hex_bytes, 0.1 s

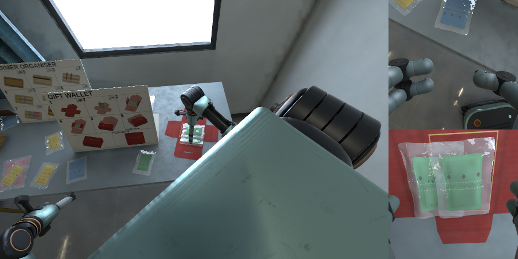R -5 711 417, 0 100 0, 15 0 99, 126, tips 0 -72 145, 12 71 146, -12 71 147. L -468 614 68, -29 82 49, 86 0 51, 40, tips 0 29 130, 12 -28 131, -12 -28 131. Base. Camera 1548, 0 87 50, 100 0 0

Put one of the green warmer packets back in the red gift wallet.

8067FC8178008008000648008257FF8007DB7FF8007D67FB800800800800800800AE9800800800800800800800800800800800800
